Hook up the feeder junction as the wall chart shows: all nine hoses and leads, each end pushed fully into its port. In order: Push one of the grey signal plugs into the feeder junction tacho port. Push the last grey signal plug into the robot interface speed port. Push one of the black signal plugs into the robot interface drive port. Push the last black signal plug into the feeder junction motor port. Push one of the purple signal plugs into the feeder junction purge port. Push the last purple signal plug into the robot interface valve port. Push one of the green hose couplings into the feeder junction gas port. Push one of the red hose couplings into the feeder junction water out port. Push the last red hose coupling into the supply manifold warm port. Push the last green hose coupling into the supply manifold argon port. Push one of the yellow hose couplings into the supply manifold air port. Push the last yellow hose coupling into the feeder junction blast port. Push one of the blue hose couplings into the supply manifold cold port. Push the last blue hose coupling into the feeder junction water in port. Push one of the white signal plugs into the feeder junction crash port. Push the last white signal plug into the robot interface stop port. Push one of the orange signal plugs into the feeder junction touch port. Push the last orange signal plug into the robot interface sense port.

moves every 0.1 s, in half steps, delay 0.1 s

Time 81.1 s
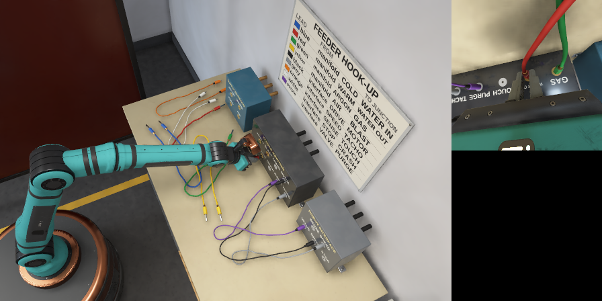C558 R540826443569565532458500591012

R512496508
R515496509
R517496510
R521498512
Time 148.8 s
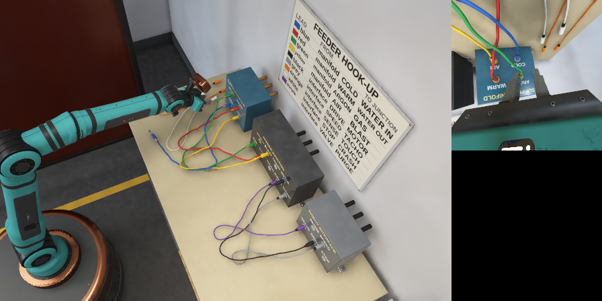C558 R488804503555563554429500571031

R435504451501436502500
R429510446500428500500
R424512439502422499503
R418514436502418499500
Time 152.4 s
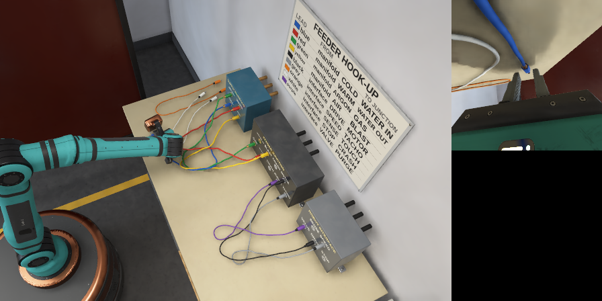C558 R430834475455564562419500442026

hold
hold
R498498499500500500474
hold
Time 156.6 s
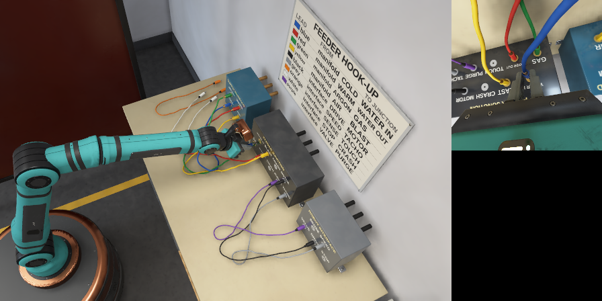C558 R532809448569564532458500591013

R510496507
R510496507
R510496507
R510498507
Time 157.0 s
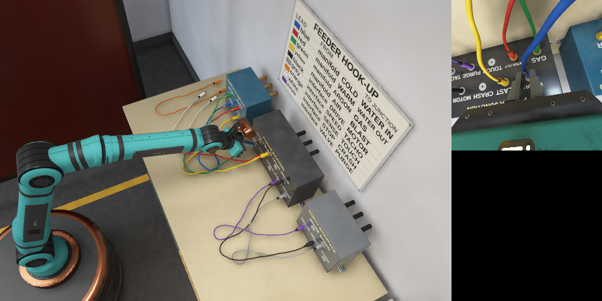C558 R534809449569565532458500591013

R510498507
R510498507
R510496507
R510496507
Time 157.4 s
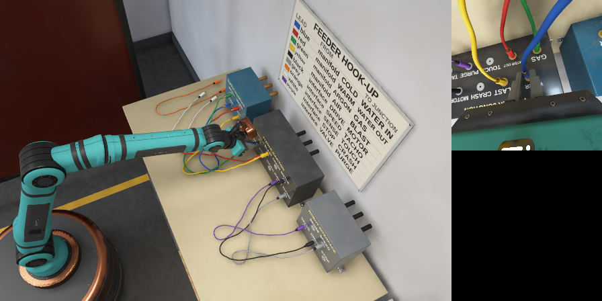C558 R535809450569565532458500591013

R513496506
R515498507
R513496506
R512496508
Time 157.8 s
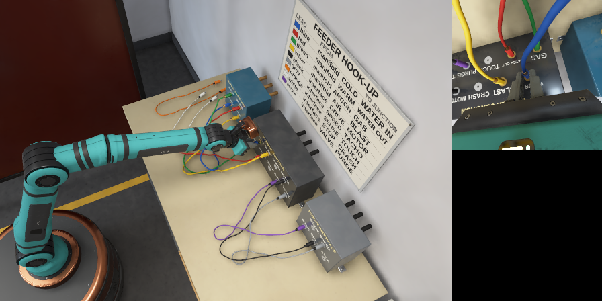C558 R537809451569565532458500591013

R516498509
R517498510
R520498509
R518498508
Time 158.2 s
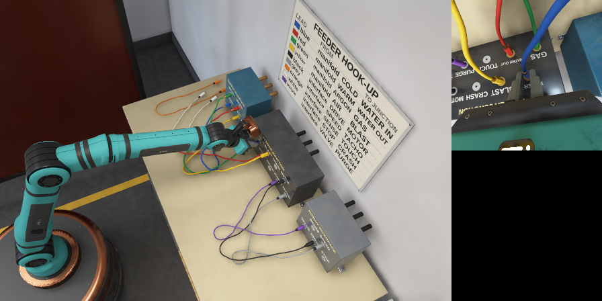C558 R539809452569565532458500591013

R513498506
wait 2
R502498501
R498498499
R495498497
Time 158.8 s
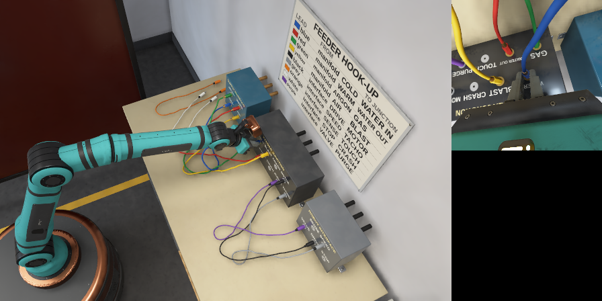C558 R540809452569565532458500591013

R493498497
hold
hold
hold
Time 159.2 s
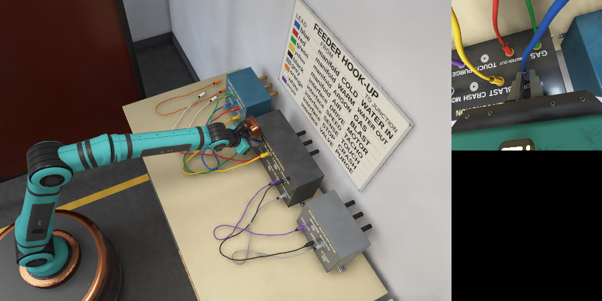C558 R540809452569564532458500591013

R496496500500500500500
hold
hold
hold
R497496501
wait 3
R498496499500500500513
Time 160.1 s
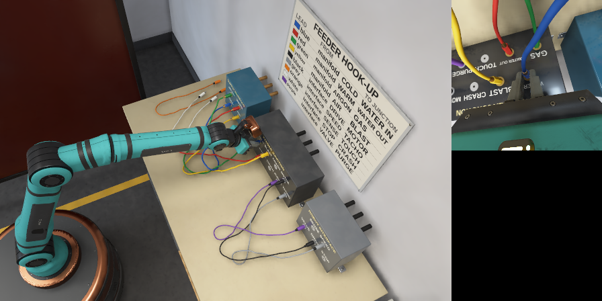C558 R540809452569564532458500591013

hold
hold
hold
R492492498
R477476494499500502500
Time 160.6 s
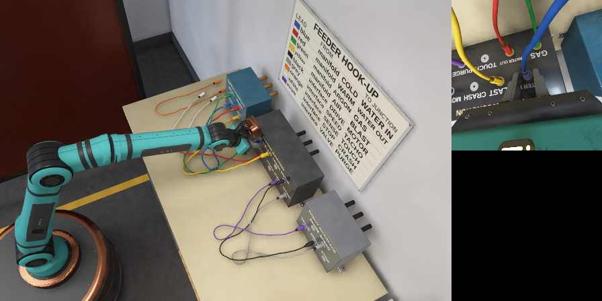C558 R540809452569564532458500591026

R457456493
R428446518
R406448551498496499500
R395468595498494499500
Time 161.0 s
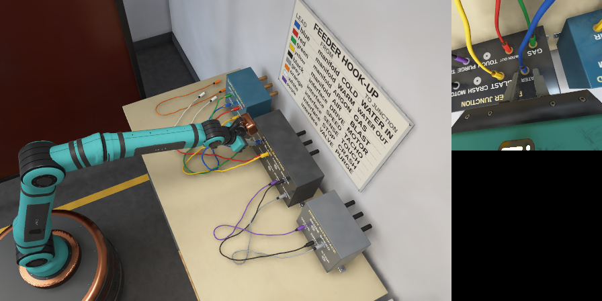C558 R533804453569565532458500591026

R392488624500490500503
R393502642500488500500
R392504648500486500504
R392504649500486500500
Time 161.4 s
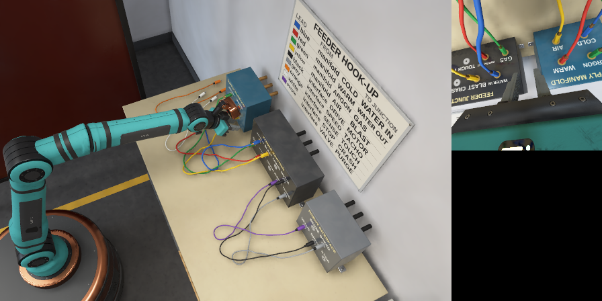C558 R517802471568565535454500589032

R392502651500486500500
R393502651502484501500
R392500650503484499500
R391500649503484499500
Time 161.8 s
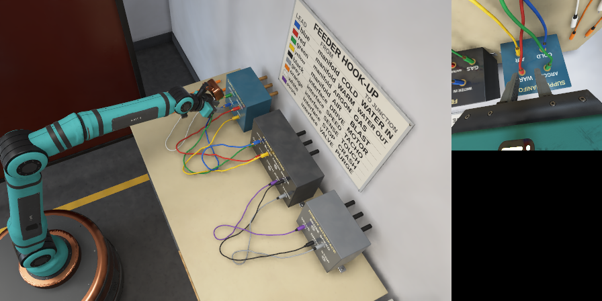C558 R501803495565565540447500585032

R397510643501486498500
R414546618500488500500
R436582589500488500500
R461598555
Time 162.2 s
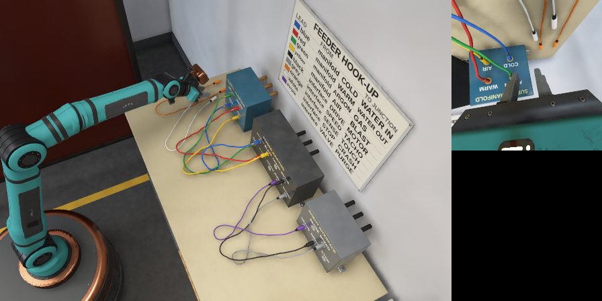C558 R486806516562564544441501581032

R478586531
R488554513502496501500
hold
hold
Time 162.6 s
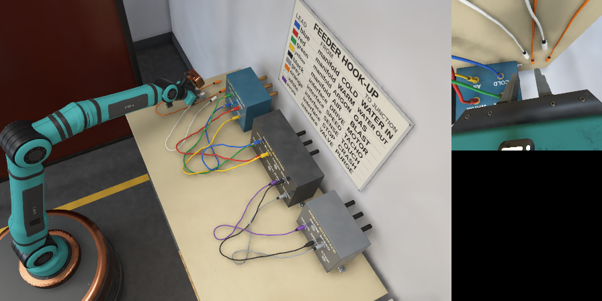C558 R482819521561564547439500579032

hold
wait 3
R500496497
hold
R501496496
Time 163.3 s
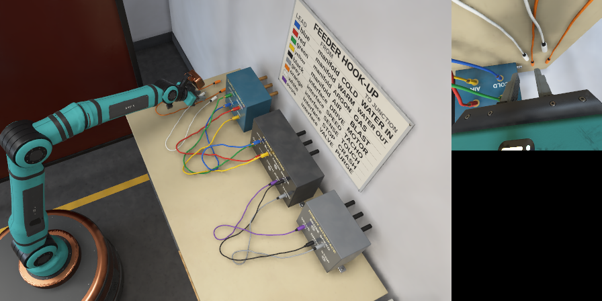C558 R482820521560565547438500579032

R500496497
hold
hold
R512504507498496503496
R525516517493492509488
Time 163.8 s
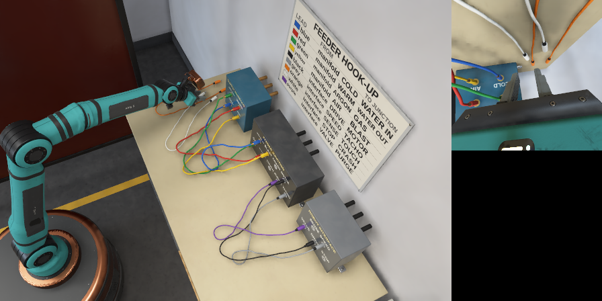C558 R482819521560565547438500579032

R542532528484486518500
R548548533478482524500
R543560530482482522500
R533566523487486515500
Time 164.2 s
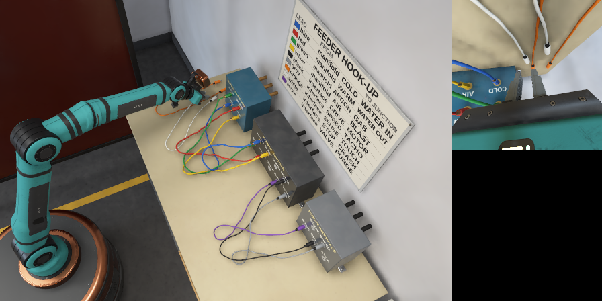C558 R487824525553572546434501575020

R519560512
R509550505
R509532506503500497500
R513514513508500491500
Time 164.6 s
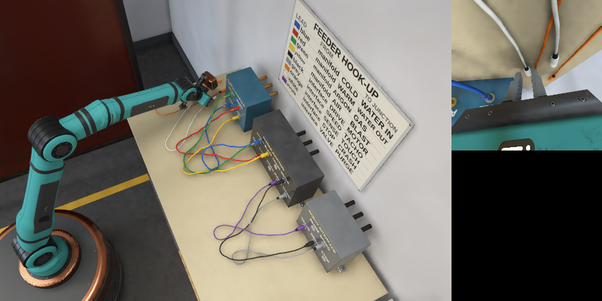C558 R491834528545578544430500571020

R518500518518500482500
R520496520527500476500
R514498514522500477500
R509500506
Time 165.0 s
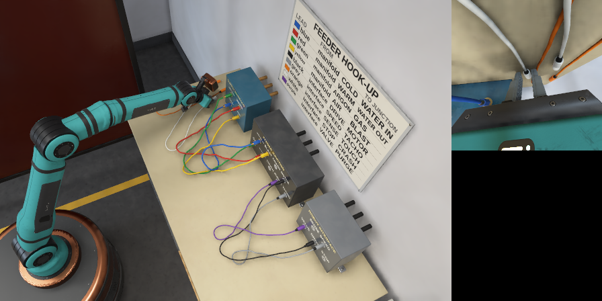C558 R494836530550571550430500571020

hold
hold
hold
hold
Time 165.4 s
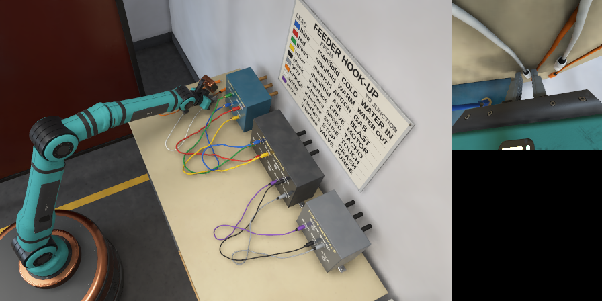C558 R495836531555564554430500571020

R499496499500500500481
hold
hold
hold
